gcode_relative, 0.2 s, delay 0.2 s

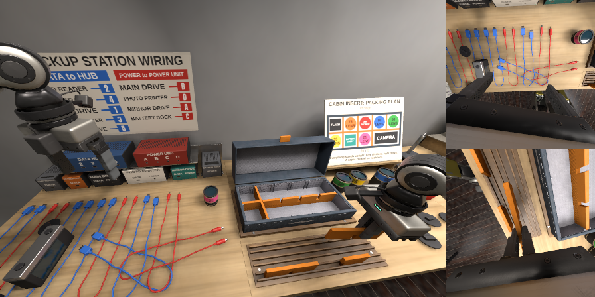R 378 -321 106, 0 0 -100, 99 15 0, 7. L 330 351 273, 0 0 -100, 0 -100 0, 110. Base. Head 9 34. Camera 127 13 506, 82 12 -57, 15 -99 0

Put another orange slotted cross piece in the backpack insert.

T1 G91 G1 X11.2 Y9.4 Z1.8 A0.0 B0.0 C-7.8 S0.3
